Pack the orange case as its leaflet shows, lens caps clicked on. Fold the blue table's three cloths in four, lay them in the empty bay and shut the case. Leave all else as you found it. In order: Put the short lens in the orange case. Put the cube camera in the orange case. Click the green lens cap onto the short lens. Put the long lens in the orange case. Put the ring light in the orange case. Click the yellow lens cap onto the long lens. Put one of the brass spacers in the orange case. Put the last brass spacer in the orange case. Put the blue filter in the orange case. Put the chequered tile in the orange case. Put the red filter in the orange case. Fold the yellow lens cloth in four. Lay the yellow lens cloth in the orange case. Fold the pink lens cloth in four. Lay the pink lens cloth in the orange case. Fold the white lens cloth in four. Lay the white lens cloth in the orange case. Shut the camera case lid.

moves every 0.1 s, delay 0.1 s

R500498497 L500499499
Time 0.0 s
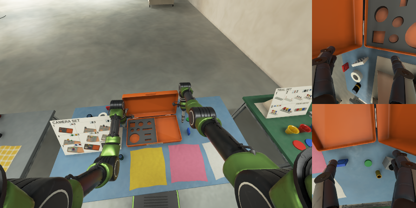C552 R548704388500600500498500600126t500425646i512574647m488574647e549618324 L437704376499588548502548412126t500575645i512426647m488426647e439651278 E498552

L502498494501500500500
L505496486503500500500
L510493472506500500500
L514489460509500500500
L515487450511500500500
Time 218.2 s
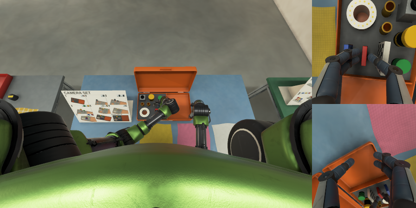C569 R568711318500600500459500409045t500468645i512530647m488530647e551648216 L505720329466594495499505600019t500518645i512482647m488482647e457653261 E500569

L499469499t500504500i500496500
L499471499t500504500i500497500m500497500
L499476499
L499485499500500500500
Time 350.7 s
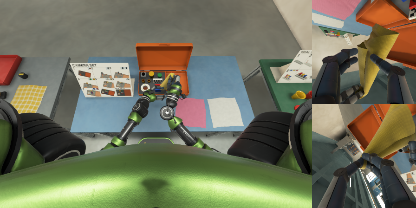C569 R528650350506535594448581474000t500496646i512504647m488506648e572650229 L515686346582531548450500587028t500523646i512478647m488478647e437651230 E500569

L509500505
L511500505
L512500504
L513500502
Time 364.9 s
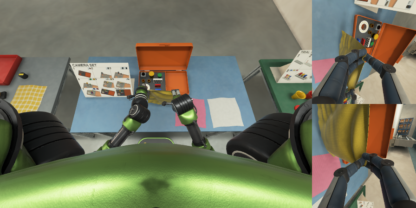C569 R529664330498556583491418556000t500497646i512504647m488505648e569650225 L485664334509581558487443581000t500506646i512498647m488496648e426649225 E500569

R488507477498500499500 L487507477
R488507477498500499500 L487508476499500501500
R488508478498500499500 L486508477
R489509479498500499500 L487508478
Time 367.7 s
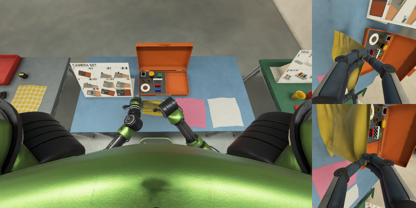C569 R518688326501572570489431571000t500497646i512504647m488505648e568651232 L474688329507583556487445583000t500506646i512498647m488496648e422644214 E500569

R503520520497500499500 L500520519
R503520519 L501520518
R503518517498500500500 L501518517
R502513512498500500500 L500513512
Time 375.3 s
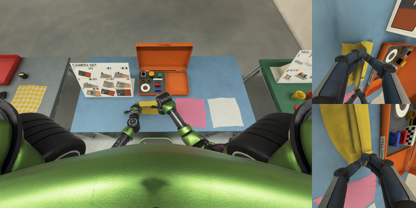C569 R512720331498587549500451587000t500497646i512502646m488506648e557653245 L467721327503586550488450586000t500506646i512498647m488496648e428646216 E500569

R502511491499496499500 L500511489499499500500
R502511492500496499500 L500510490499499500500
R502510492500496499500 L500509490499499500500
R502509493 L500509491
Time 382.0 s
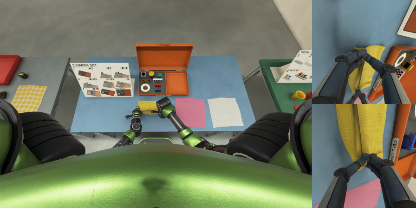C569 R512728326497588548494452587000t500497646i512502646m488506648e559653244 L468728322500587549487451586000t500506646i512498647m488496648e425646218 E500569

hold
R502501496 L500502497
R502503493 L500503496
R502504491501500500500 L500504494501500500500
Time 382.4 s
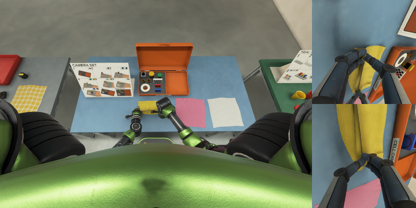C569 R512728325497588548494452587000t500497646i512502646m488506648e559653243 L468729321500587549488452587000t500506646i512498647m488496648e425646218 E500569

R501505490 L499504494
R501505490502499500500 L499505493
R502505490 L499504494501499500500i500511495
R502504492t500508495i500495497m500490495 L500503495t500490495i500506496m500508495
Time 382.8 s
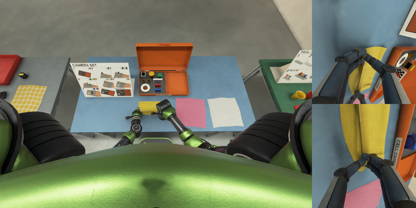C569 R512730323496587549494451587000t500497646i512502646m488506648e560653242 L467730320500587550488451586000t500506646i512498647m488496648e424646219 E500569

Rt500498498i500503499m500499497 Lt500500498i500498498m500499497
Rt500491500i500508500m500505498 L500501498500500500500t500506500i500492500m500493499
R501500499t500491501i500509501m500506499 Lt500508500i500491500m500493499
Rt500491501m500506500 L500500499t500507501i500492501m500494500
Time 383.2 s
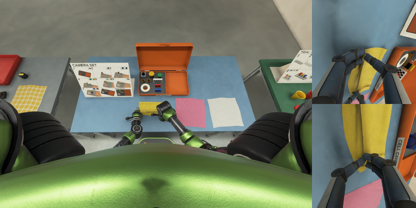C569 R513730322496587550494450587000t500492645i512507646m488508646e561653240 L467730319500587550487450586000t500509645i512493646m488492646e423646219 E500569

Rt500497500m500503500 Lt500503500i500496500m500497500
Ri500501500m500501500 Li500499500m500499500
Rt500497500i500503500m500503500 Lt500503500i500497500m500497500
Rt500497500i500503500
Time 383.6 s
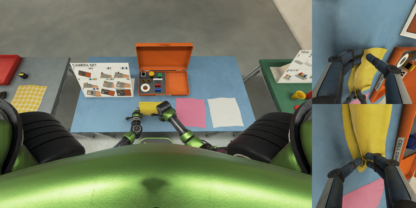C569 R513730322496587550493450586008t500487645i512512647m488512647e561653240 L467730319500587550487450586009t500513645i512488646m488488646e423646219 E500569

R500499499 L500499499
hold
Rt500497500i500504500m500504500 Lt500503500i500497500m500496500
Rm500503500
hold
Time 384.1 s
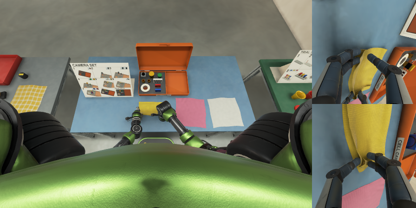C569 R512730322496587550493450586015t500483645i512515647m488515647e561653240 L467730319500587550487450586015t500517645i512484647m488485646e423646219 E500569

R501499500 Lm500499500
Rt500498500i500502500m500503500 Lt500503500i500497500m500498500
Rt500498500i500502500 Lt500502500
R500499499m500502500 L500499499
R500499499
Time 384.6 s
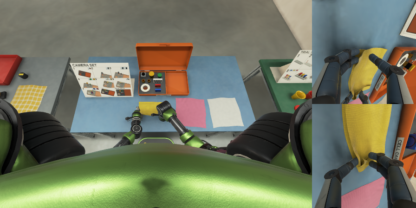C569 R513730322496587550493450586023t500480646i512519647m488520647e561653240 L467730319500587550487450586023t500521645i512480647m488481646e423646219 E500569

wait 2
L501499499
R500499496 L500499496
R500499492 L500498492
R500498487 L499498488
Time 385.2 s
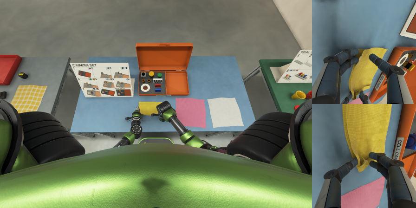C569 R513730321496587550493450586024t500479646i512520647m488520647e561653240 L467730319500587550487450586024t500521645i512480647m488480646e423646219 E500569

R499497485 L499497485
R499495484 L499495484
R499493484 L499493484
R499489484 L500489484
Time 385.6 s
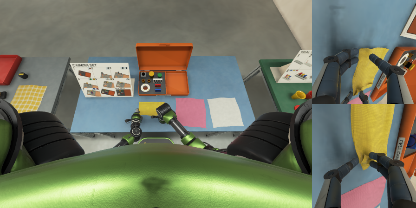C569 R512729316496587550493450586024t500479646i512520647m488520647e564652237 L467729314500587550487450586024t500521645i512480647m488480646e418644218 E500569

R499487486 L500487486
R499488490 L500489490
L500493494
hold
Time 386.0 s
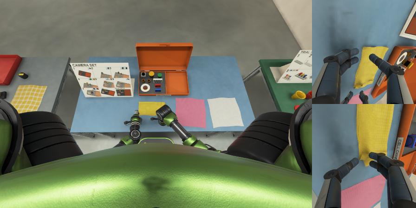C569 R512725313496587550493450586024t500479646i512520647m488520647e566652235 L467725310500587550487450586024t500521645i512480647m488480646e413642218 E500569

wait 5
R501500500 L501500500
hold
hold
hold
R500498500500504501500t500499500i500501500m500501500 L501499501
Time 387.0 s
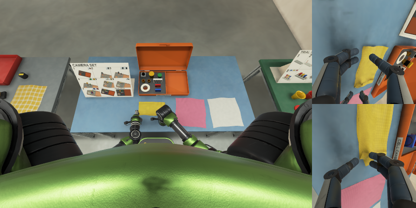C569 R512725313496587550493450586024t500479646i512520647m488520647e566652235 L467725310500587550487450586024t500521645i512480647m488480646e413642218 E500569

R500497501499508502500t500498500i500502500 L501499503
R500495501499511504500m500501500 L501499505
R501495501499512504500t500498500i500502500m500502500 L502500506
R501495501499513505500 L502500506
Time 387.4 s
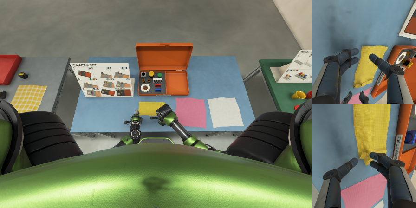C569 R512724313498587549503451587027t500477646i512522647m488521647e566652235 L467725312500587550487450586024t500521645i512480647m488480646e414643218 E500569

R502495501499513505500t500498500i500502500m500502500 L502500507499500500500
R501495501498514505500 L502499507
R501495502498514505500t500498500i500502500m500502500 L502499508
R501496502498515505500 L503499509
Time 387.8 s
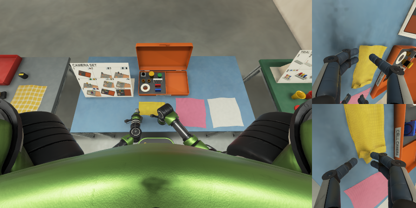C569 R512722314501588548518453586031t500475646i512524647m488523647e566652234 L468725314500587549487451586024t500521645i512480647m488480646e417644218 E500569

R501496503498516505500t500498500i500502500m500502500 L503500510499500500500
R501497503498518505500 L503500511
R501497503498518505500t500498500i500502500m500503500 L503500512
R501498503497520505500m500502500 L503499513499500500500
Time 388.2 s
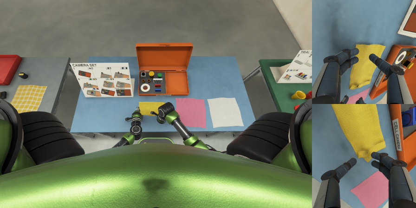C569 R513722315504589546534456583034t500473646i512525647m488525647e566652234 L469725317500587549487452587024t500521645i512480647m488480646e419644218 E500569

R501498504497520505500t500497500i500503500m500503500 L503499514
R501499504496522505500t500498500 L503499514499500500500
R501500505496523504500t500497500i500503500m500503500 L503500515
R500501505495523504500 L504500515
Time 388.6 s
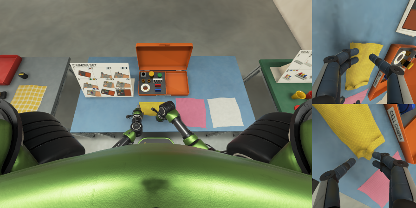C569 R513721316509591541554461575040t500471646i512528647m488528647e564652235 L469725321500588548487453587024t500521645i512480647m488480646e423646219 E500569

R501501506495524504500t500497500i500503500m500503500 L504500515
R501501507494524503500 L504501516
R501501507494524503500t500497500i500503500m500503500 L503502516
R500502507494523502500 L504503516
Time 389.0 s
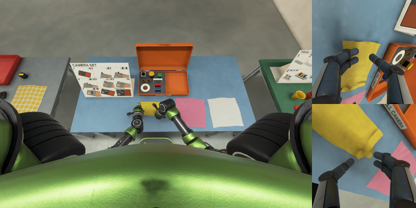C569 R513722318515593532573467560046t500468646i512531647m488531647e563652237 L470725326500588547487453587024t500521645i512480647m488480646e427647221 E500569

R500502506494522502500 L504504516
R500502506495521501500 L503505514
R501502505495520501500 L503506513
R500502505496518501500 L503506510
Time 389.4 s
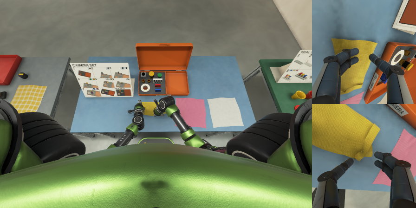C569 R512724316520595522586472543049t500466646i512532647m488532647e559654237 L470728328500588547487453587024t500521645i512480647m488480646e430650220 E500569

R500503505496517501500 L503505508
R500503504496516501500 L502504505
R501504504496515500500 L502504503
R500504504497514500500 L502504502
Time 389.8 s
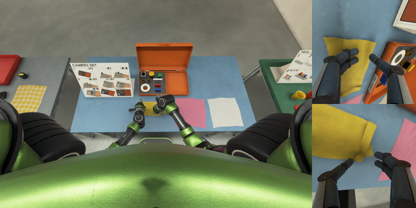C569 R512725318522597513593475528049t500466646i512532647m488532647e557654240 L471730330500588547487453587024t500521645i512480647m488480646e432651223 E500569

R500504504497513500500 L502504502
R500504503497513500500 L501503501
R501504503497512500500 L501503501
R501504503497512500500 L501503500
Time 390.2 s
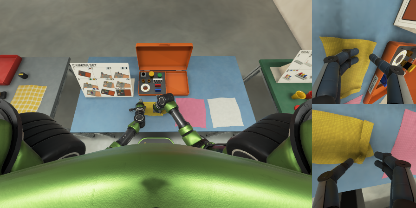C569 R512727319524597506596475515049t500466646i512532647m488532647e556655242 L471731331500588547487453587024t500521645i512480647m488480646e433652224 E500569

R501504503498511500500 L501503500
R500503501499508500500
R500502500499505500500
hold
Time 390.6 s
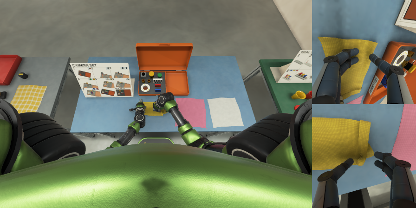C569 R513728320525597501597475505049t500466646i512532647m488532647e555655244 L472732331500588547487453587024t500521645i512480647m488480646e433652224 E500569

hold
hold
R502504499
R504508499
R506511499
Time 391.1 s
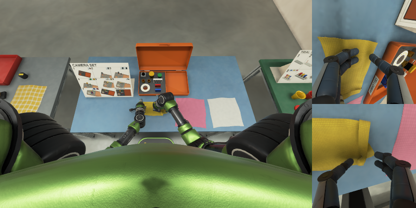C569 R513729320524597501597476504049t500466646i512532647m488532647e555655245 L472732331500588547487453587024t500521645i512480647m488480646e433652225 E500569

R506511499
R507509498
R509506498
R510503498
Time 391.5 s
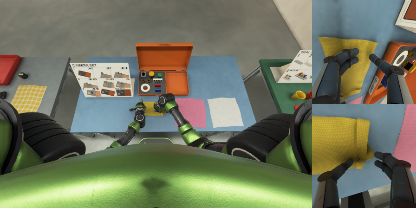C569 R514732320524597501597476504049t500466646i512532647m488532647e555655244 L472732331500588547487453587024t500521645i512480647m488480646e433652225 E500569

R511501498
R511500498
R511499498
R511498499
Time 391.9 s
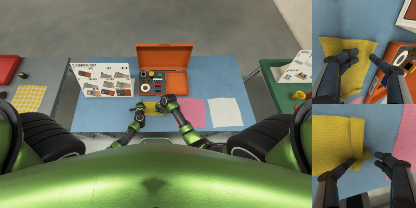C569 R518733319524597501597476504049t500466646i512532647m488532647e556655243 L472732331500588547487453587024t500521645i512480647m488480646e433652225 E500569

R510496499
R510495499
R510495498
R510495498
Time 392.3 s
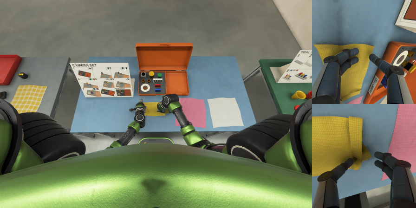C569 R521732319524597501597476504049t500466646i512532647m488532647e556655242 L472732331500588547487453587024t500521645i512480647m488480646e433652225 E500569

R509495498
R507496499
hold
hold
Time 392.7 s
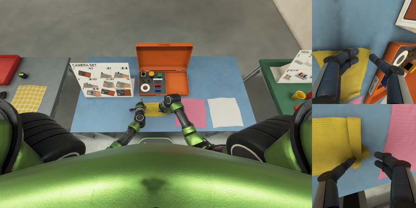C569 R524730319524597501597476504049t500466646i512532647m488532647e557655240 L472732331500588547487453587024t500521645i512480647m488480646e433652225 E500569

hold
hold
R500501499 L500501499
R500503499
R500504499 L500502499
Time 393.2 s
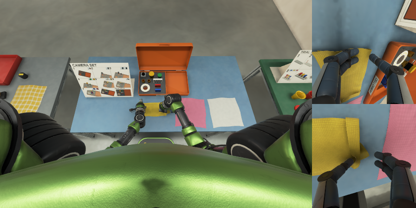C569 R524730319524597501597476504049t500466646i512532647m488532647e557655240 L472733331500588547487453587024t500521645i512480647m488480646e433652225 E500569

R501504499 L500502499
R502503499 L500502499
R504502499
R506501498
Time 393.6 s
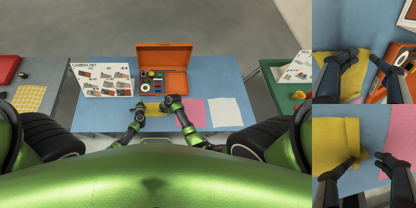C569 R525732319524597501597476504049t500466646i512532647m488532647e557655240 L472733331500588547487453587023t500521645i512481646m488480646e433652225 E500569

R508500498
R509499498
R509498499
R509496499 Li500498501
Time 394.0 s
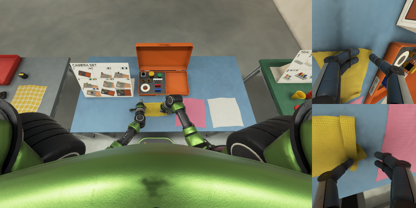C569 R528730322524597501597476504049t500466646i512532647m488532647e558653242 L473732335500588547488453587023t500521645i512481646m488480646e434651229 E500569

R510496499
R510496498
R511496497 Li500497501
R511497497
